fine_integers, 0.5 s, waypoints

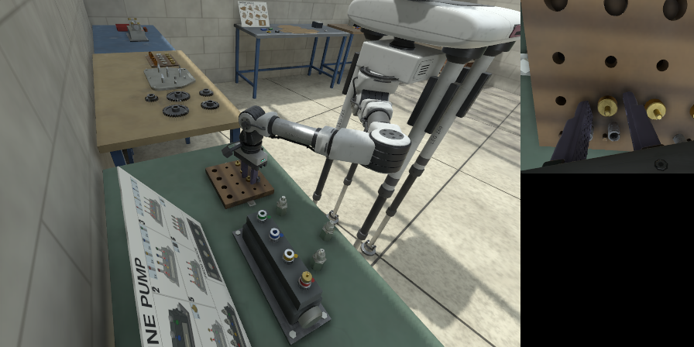R 683 -88 36, 0 0 -100, 17 -99 0, 33. Base. Camera 1063 439 596, -49 -60 -64, -81 58 8
68302,-8820,3640,-31261,-2618,-19,3348,0,0,0

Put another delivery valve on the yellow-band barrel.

68248,-8794,4040,-31264,-2619,-20,859,0,0,0
